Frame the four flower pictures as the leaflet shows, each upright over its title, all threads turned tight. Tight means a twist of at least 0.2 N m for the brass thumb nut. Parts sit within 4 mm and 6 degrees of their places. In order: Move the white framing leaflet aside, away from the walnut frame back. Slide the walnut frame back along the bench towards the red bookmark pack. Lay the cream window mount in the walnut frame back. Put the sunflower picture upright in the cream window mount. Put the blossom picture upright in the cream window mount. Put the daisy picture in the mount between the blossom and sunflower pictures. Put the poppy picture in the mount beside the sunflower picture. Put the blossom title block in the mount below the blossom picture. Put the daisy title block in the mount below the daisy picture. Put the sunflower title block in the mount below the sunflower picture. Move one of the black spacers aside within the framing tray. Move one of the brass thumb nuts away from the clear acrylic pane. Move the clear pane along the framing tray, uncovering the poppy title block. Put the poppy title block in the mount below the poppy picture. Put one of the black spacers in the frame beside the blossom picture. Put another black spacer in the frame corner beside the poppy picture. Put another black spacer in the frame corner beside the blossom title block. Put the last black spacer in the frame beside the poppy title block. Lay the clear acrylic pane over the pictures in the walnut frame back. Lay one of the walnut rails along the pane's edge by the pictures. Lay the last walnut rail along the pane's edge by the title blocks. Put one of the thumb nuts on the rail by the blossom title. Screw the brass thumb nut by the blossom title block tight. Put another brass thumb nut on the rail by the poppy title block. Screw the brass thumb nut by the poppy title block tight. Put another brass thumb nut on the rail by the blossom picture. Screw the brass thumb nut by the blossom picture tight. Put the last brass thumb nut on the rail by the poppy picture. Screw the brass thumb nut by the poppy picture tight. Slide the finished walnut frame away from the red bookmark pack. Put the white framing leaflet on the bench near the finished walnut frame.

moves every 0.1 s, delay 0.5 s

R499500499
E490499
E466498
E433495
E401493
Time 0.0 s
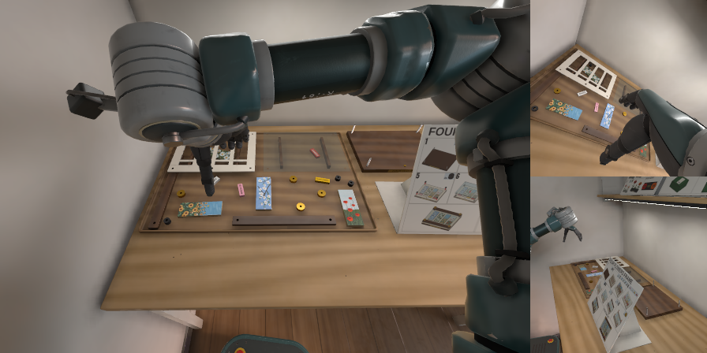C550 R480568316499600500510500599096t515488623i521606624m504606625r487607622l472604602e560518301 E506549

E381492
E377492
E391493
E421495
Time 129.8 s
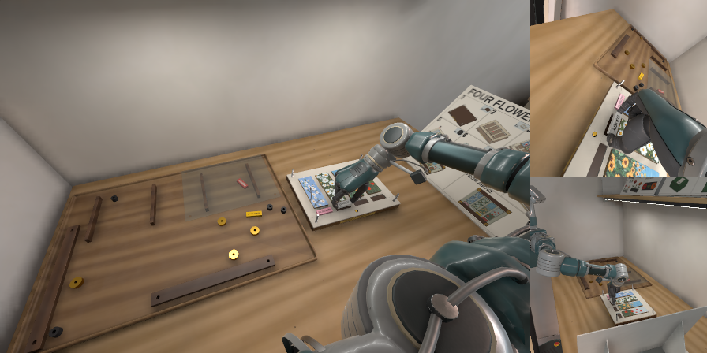C547 R562626343500600500404500472027t515519624i515577625m506545563r490542556l478541551e612552282 E462546

R499500499
hold
hold
R499501499
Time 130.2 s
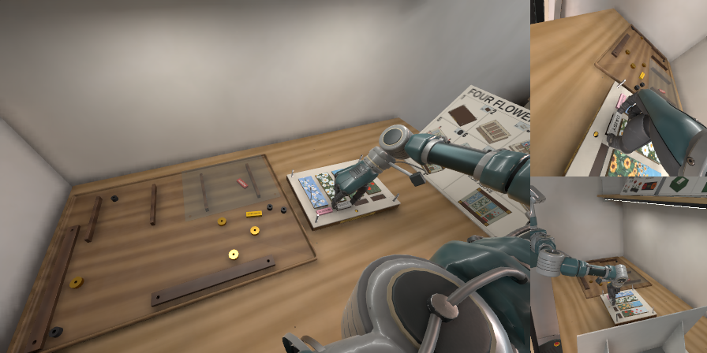C547 R562627343500600500404500472027t515519624i515577625m506545563r490542556l478541551e612552282 E462546

Rt500509499i501491499r500501499
R500501499t500503500i500497500r500501500
Rt500499500i500501500r500499500
Rt500499500i500501500r500499500
Rt500498500i500502500
Rt500498500
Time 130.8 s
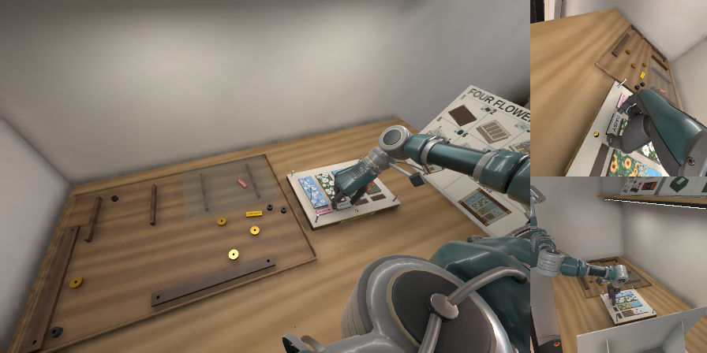C547 R562628343500600500404500472027t515519624i515577625m506545563r490542556l478541551e612552283 E462546

R499500499
R497500499t500498500i500501500
R496500498i500502500
R499500499
R503499500
R502499500
R498499499t500499500m500500502r500500502l500499501
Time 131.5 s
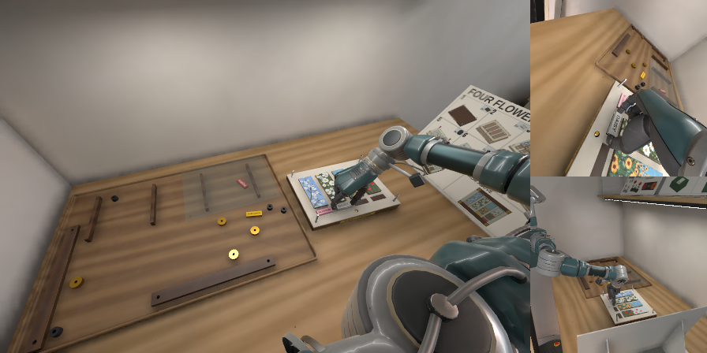C547 R562628343500600500404500472030t515516624i514579625m506545563r490542556l478541551e612552283 E462546

Ri500499500m500499506r500499504l501498503
Rl501499505
Rm500500506r500499506
Rm500500506l500500502
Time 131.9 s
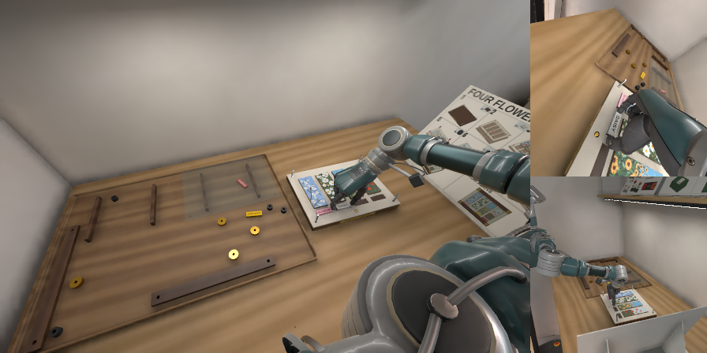C547 R562628343500600500404500472032t515515624i514580625m506545563r490542556l478541551e612552283 E462546

Rr500500504l500500502
R501500500r500500502
R502500500m500500501r500500502l500500502
R502499500l500500502
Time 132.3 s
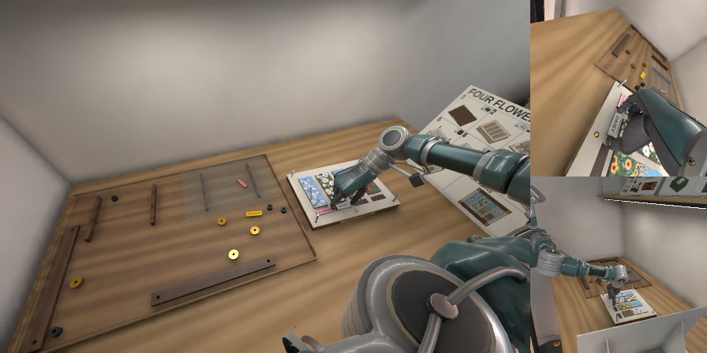C547 R562628343500600500404500472033t515514624i514580625m506544568r490541560l479539554e612552283 E462546

R500499499
R498499499
R497500498
hold
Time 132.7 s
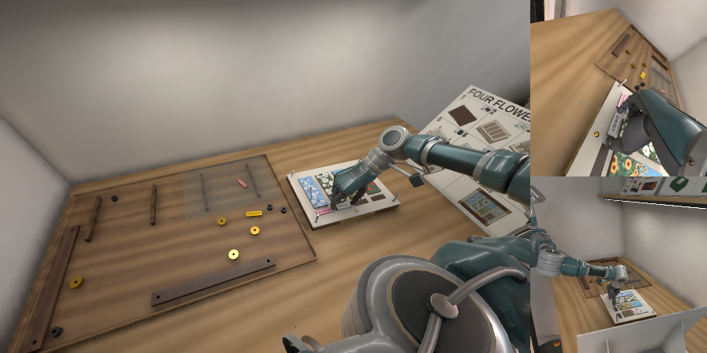C547 R562628343500600500404500472032t515514624i514580625m506544574r490540565l478540557e612552283 E462546

hold
hold
R499490500
R499480500t500497500i500502500
